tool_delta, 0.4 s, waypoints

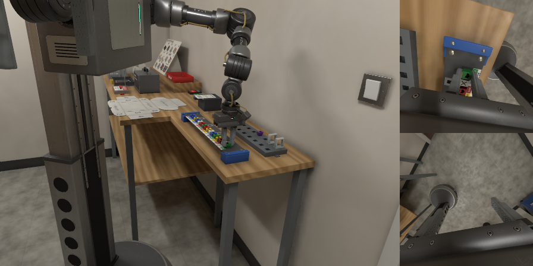R -160 32 310, 0 100 0, -24 0 -97, 110. L 122 423 970, 0 100 0, -93 0 -37, 22. Base. Camera 479, 1 37 93, 100 -3 0

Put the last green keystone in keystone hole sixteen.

R500500500 L500500512500500500490 B500500500
